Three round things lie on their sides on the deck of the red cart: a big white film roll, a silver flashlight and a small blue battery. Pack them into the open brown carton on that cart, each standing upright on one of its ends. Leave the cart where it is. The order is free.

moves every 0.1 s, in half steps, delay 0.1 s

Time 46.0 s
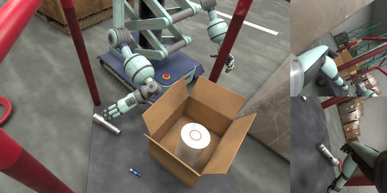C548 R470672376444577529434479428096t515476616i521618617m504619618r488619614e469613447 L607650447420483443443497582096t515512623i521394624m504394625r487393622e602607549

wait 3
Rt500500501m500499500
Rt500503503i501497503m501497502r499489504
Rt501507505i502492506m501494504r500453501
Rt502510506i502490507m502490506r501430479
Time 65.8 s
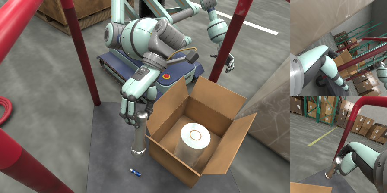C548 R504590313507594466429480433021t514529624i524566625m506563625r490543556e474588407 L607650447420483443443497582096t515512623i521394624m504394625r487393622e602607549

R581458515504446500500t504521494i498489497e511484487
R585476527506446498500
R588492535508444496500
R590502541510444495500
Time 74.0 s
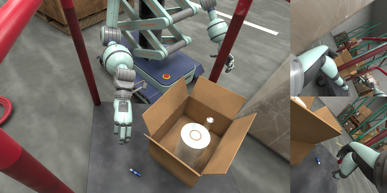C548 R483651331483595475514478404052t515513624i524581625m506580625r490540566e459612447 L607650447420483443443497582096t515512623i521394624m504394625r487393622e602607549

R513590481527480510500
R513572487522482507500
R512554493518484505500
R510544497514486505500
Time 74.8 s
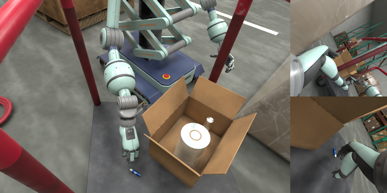C548 R487675327476597495534504406052t515513624i524581625m506580625r490540566e463604428 L607650447420483443443497582096t515512623i521394624m504394625r487393622e602607549

Rt500499500m500501500
R500500502t500496500i500504500m500505500
R500502500t500492500i500508500m500508500
R502506500500498500500t500490500i500510500m500510500
R502510500500496502500t500489500i499511500m500511500
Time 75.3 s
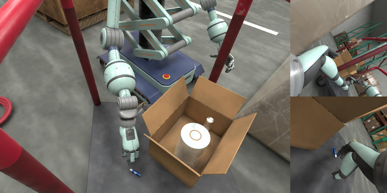C548 R487675327476597495534503406063t515508624i524586626m506586625r490540566e464604428 L607650447420483443443497582096t515512623i521394624m504394625r487393622e602607549

R500510498498496502500t500489500i499511500m500511500
R500510498498496502500t500488500m500511500
R500510498500494502500t500489499i500507500m500511500
R502510498i500506500m500508500
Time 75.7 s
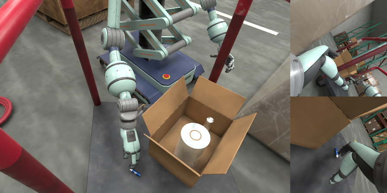C548 R487678326475596494537504407091t515493624i523599626m506600626r490540566e465604427 L607650447420483443443497582096t515512623i521394624m504394625r487393622e602607549

R500508500498496500500i500506499
R502506502498496500500
R500506500t500499500
R500504500500498500500
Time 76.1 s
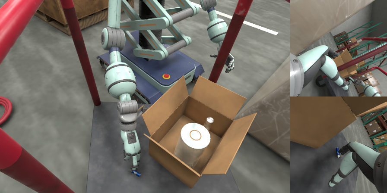C548 R488681326474596492540503408096t515488623i523605624m506606626r490540566e466603425 L607650447420483443443497582096t515512623i521394624m504394625r487393622e602607549

hold
R500498502
hold
hold
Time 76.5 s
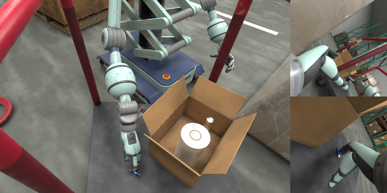C548 R488681325474596492541503409096t515488623i523606624m506606626r490540566e466602424 L607650447420483443443497582096t515512623i521394624m504394625r487393622e602607549

hold
hold
hold
R502498502
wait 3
R494502502500498502500
R490506499
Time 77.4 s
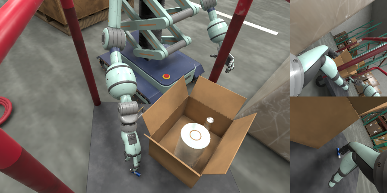C548 R488681325474596492541503409096t515488623i523606624m506606626r490540566e466602424 L607650447420483443443497582096t515512623i521394624m504394625r487393622e602607549

R494506500
R498504502
R500504504
R500502502
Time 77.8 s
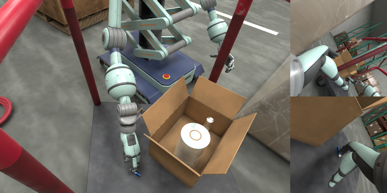C548 R487683325473596492541504409096t515488623i523606624m506606626r490540566e467602423 L607650447420483443443497582096t515512623i521394624m504394625r487393622e602607549

R500500502
hold
Ri501500500
hold
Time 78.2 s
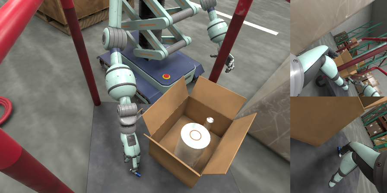C548 R487684325474596491541503409096t515488623i523606624m506606626r490540566e467601423 L607650447420483443443497582096t515512623i521394624m504394625r487393622e602607549

hold
R498500504
R498502506
R495502510500504500500
R491502514500510500500
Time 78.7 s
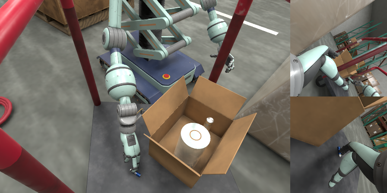C548 R487684325474596491541503409096t515488623i524606624m506607625r490540566e467602423 L607650447420483443443497582096t515512623i521394624m504394625r487393622e602607549

R489500517502514502500
R487500523502516502500
R486500527502518500500i500498501
R486500531502520500500
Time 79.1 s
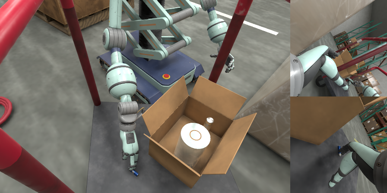C548 R485684329473596494532503405096t515488623i524607624m506607625r490540566e466605429 L607650447420483443443497582096t515512623i521394624m504394625r487393622e602607549

R488500531500522502500i499497501m501498500
R492500532500522502500
R494500532502520500500
R494500530502518500500
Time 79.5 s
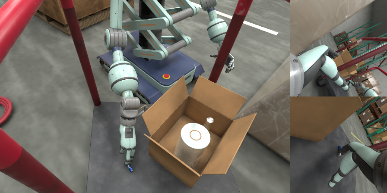C548 R483684335472596498517503401096t515488623i524606624m506606625r490540566e467609436 L607650447420483443443497582096t515512623i521394624m504394625r487393622e602607549

R494500526500516500500
R497500520500514500500
R497498514
R500496508502504502500
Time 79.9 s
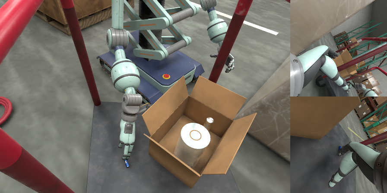C548 R482684340473596500507502400096t515488623i524605624m506606625r490540566e468611439 L607650447420483443443497582096t515512623i521394624m504394625r487393622e602607549

R500492504i499499500
R500486502
R500478502i500501500m500501500
R500472502i501502500
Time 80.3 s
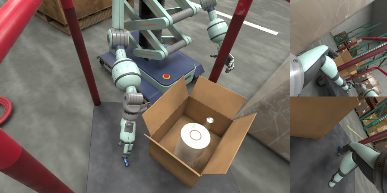C548 R483683341472596502505503400096t515488623i523604625m507606625r490540566e468611440 L607650447420483443443497582096t515512623i521394624m504394625r487393622e602607549

R500474500
R498480500
R498488500
hold
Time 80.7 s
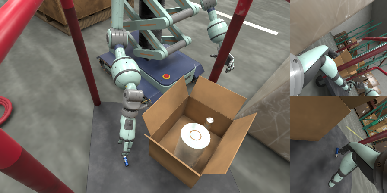C548 R482678341472596502505503400096t515488623i524604625m507606625r490540566e467611441 L607650447420483443443497582096t515512623i521394624m504394625r487393622e602607549

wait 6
Ri499502499m499499500
Ri497502499m499485500
Ri494502499m498453485
Ri493502499m499445465
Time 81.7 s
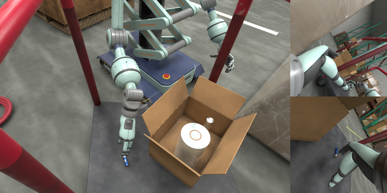C548 R482678341472596502505503400096t515488623i523603625m506603625r490540566e467611441 L607650447420483443443497582096t515512623i521394624m504394625r487393622e602607549

Rm501457453
Rm501482464
hold
Rm500499494
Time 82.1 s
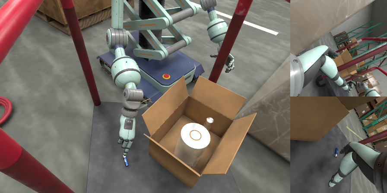C548 R482678341472596502505503400072t515488623i516605624m506545580r490540566e467611441 L607650447420483443443497582096t515512623i521394624m504394625r487393622e602607549

hold
R498498500498506498500t500503501i499497501
R496498498492516496500t500507501i499494501
R494498496486528491500t500510501i500490501
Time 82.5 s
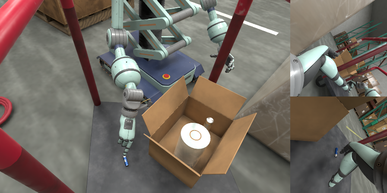C548 R482678340473596501502502400070t515489623i515604624m506544574r490540566e469612442 L607650447420483443443497582096t515512623i521394624m504394625r487393622e602607549

R490498495481538489500t500511501i500490501
R490498497477542487500t500510500i500490500e518500501
R488496497475542484500t500510500i500490500e506500498
R484496497475542483500t500511500i500489500e500500498
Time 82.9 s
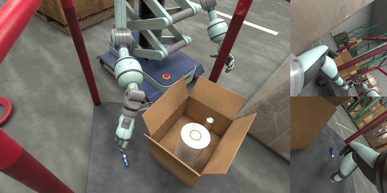C548 R481678339481598494473489404050t515502625i515590626m506544574r490540566e471612444 L607650447420483443443497582096t515512623i521394624m504394625r487393622e602607549

R488498497473540478500t500511500i500489500e496500496
R486498495473538476500t500511500i500489500e498498498
R488500497471536474500t500510500i500494500e508500498
R492502498473536474500t500507500i500495500e506498496
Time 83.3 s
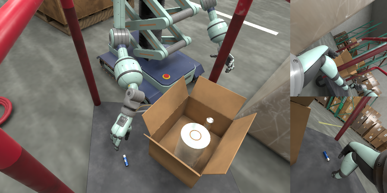C548 R479678337494597478444479420030t515515625i515577626m506544574r490540566e470613446 L607650447420483443443497582096t515512623i521394624m504394625r487393622e602607549

R492502494474536470500t500502500i500496500e505498490
R495500490474534468500t500498500i500499500e503496486
R499502490474532468500t501507499i501491499m500500499e511494485
R501500488476530469500t500501500i500499500m501500500e513494483
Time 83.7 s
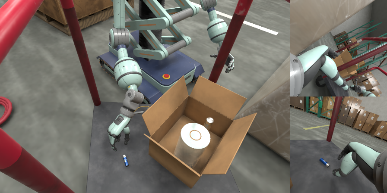C548 R478678335507592462424480439025t515519625i515574626m506544574r490540566e470613446 L607650447420483443443497582096t515512623i521394624m504394625r487393622e602607549

R505498486480528469500t500505499i500495499e509494479
R505496486482524473500t499498500i499503500m500500501e513494479
R505498488485520477500t500499500e519494481
R506498492489516481500e521494483
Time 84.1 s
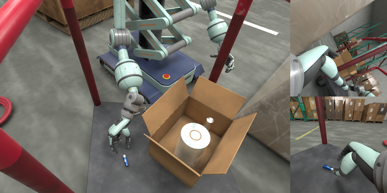C548 R480678331518581445409493460020t515522624i515571625m506544574r490540566e472612443 L607650447420483443443497582096t515512623i521394624m504394625r487393622e602607549

R504498494491512483500e519494485
R502496496495508490500
R500496500498504496500
hold
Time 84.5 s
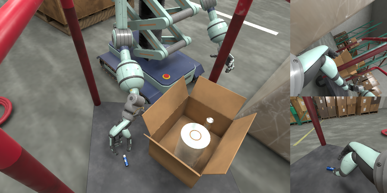C548 R481678329521577439405500467021t515522624i515572625m506544575r490540566e474612442 L607650447420483443443497582096t515512623i521394624m504394625r487393622e602607549

hold
hold
R502512498
R504526494500498500500
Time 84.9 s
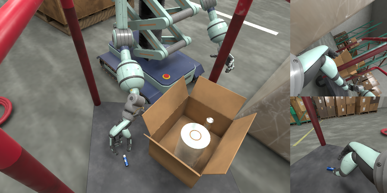C548 R481679329521576439405500468021t515522624i515572625m506544575r490540566e474612442 L607650447420483443443497582096t515512623i521394624m504394625r487393622e602607549

R504528492
R502524494
R504520498
R504516498500498500500
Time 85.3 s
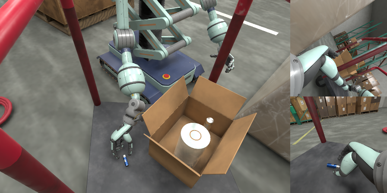C548 R482685328522576439406500467021t515522624i515572625m506544575r490540566e476610437 L607650447420483443443497582096t515512623i521394624m504394625r487393622e602607549

R502512498
R500506500
R500502502
hold
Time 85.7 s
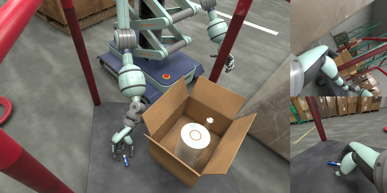C548 R482688327522576439406500466022t516521624i515572625m506544575r490540566e477608433 L607650448420483443443497582096t515512623i521394624m504394625r487393622e602607549

Rt499500500
Rt498500500
Rt499501500i500500501
Rt499505500i500496500
R502498506t499509500i500493500
R502498506500502500500t499511500i500490500
R500498504t499507498i500492498m500500499
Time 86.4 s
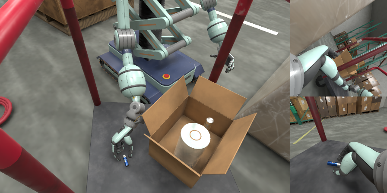C548 R482687327522576439406500466014t516527624i516568625m506544575r490540566e478608433 L607650447420483443443497582096t515512623i521394624m504394625r487393622e602607549

Rt501522492i503478492m500500497r500501498
Rt503534484i506467483r500500497
Rm500500497
Rt502522491i504479491m500500497r500500497
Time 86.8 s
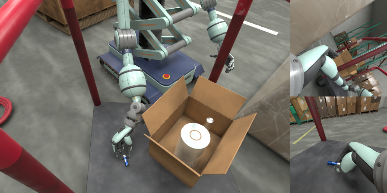C548 R482688327521576439406500467000t516536622i516558623m506544572r490540564e478608433 L607650447420483443443497582096t515512623i521394624m504394625r487393622e602607549

Rt501514495i502486495m500500497r500500497
Rt501511496i502488496m500500497
Rt501510497i502489497m500500497r500501497
Rt501509497i502490497m500500497
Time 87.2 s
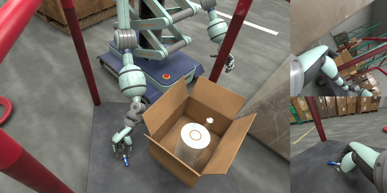C548 R482688327521576439406500467001t516536623i516559624m506544568r490540560e478608433 L607650447420483443443497582096t515512623i521394624m504394625r487393622e602607549

Rt501510497i502489496m500500497r500501497
Rt501513496i502488495m500500497
Rt501515495i502486495m500500497r500501498
R500494502t501518493i502483493m500501498
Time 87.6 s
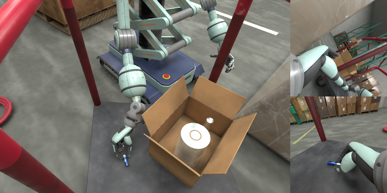C548 R482688327521576439406500467001t517535623i517558624m506544565r490541557e478608433 L607650447420483443443497582096t515512623i521394624m504394625r487393622e602607549

R500486502t501520492i503481492r500501499
R500476502502496502500t501518493i503483493m500501499r500501499
R500470504505488512500t501509497i502491497r500501499
R498470508509480523500t501505498i500495498
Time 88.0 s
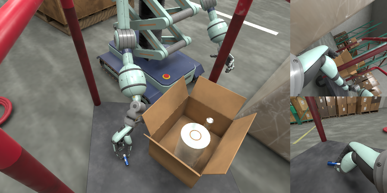C548 R483686327521577440406500466001t516536623i517558624m506545563r490543556e477609435 L607650447420483443443497582096t515512623i521394624m504394625r487393622e602607549

R497476514514474531500t501504499
R499480520516470537500i500495499
R501482524516468541500t500508498i501492498
R500484526516468539500t501510498
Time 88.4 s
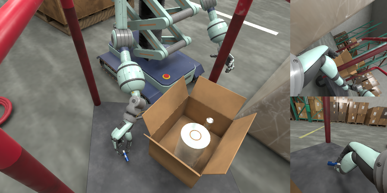C548 R482681330513586451416483448003t516534623i516559624m506545562r490543555e473611440 L607650447420483443443497582096t515512623i521394624m504394625r487393622e602607549

R500486530518466539500
R502486530518466539500t501508498
R504488532518468539500t501506498i501493498
R506488532518468539500t501504499i501494499r500500501
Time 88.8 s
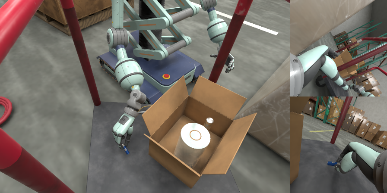C548 R482679337496593463439468427002t516535624i516559625m506545562r490543555e467613446 L607650447420483443443497582096t515512623i521394624m504394625r487393622e602607549

R508488533516468541500t500503499i500496499m500500501
R508490533516468539500t500503499m500499502r500499502e476498503
R510492533518468539500t500502499i500498499m500499503r500499502
R510492533518466539500m500499504r500499503
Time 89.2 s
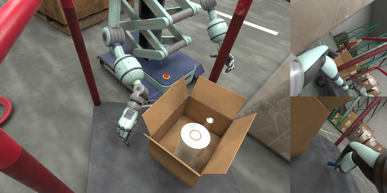C548 R483677344475592471470464412003t516534624i516559625m507545563r490543556e461613449 L607650447420483443443497582096t515512623i521394624m504394625r487393622e602607549

R510494533518466539500i500497499
R512496533518468539500r500499502
R510498533516468539500t500504500i501495499
R510498529516468539500t500505499
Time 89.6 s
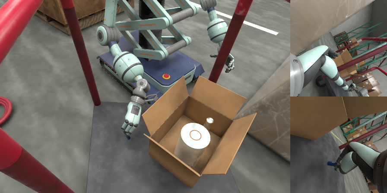C548 R484675352452584473508473404002t516534624i516559625m507544567r490542560e454612451 L607650447420483443443497582096t515512623i521394624m504394625r487393622e602607549

R508500527516472537500m500500499r500501499
R509500523514474533500t500504499
R505502518512478527500t500503499i500496499m500501500
R503502512511482523500m500500501r500499501
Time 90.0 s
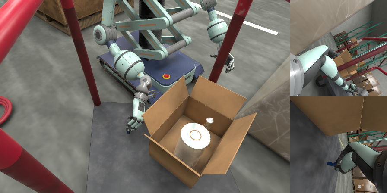C548 R486675358437571469533489406002t516535624i516559625m507544566r490542559e451611450 L607650447420483443443497582096t515512623i521394624m504394625r487393622e602607549

R502502506509486517500
R500504504505488512500i500497499m500500502
R500512504504494508500t500502500i500498500r500500501
R500520502502498504500t500501500m500500502r500500502
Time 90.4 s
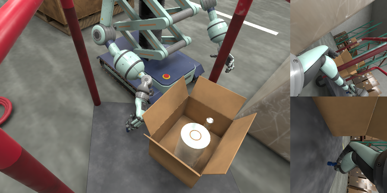C548 R486676359432565467543498410002t516534624i516559625m507544567r490541560e450611449 L607650447420483443443497582096t515512623i521394624m504394625r487393622e602607549

R502520500i500499500m500500502
R500516502m500500502r500499502
R500508502t500501500m500500502r500499502
Rm500500502
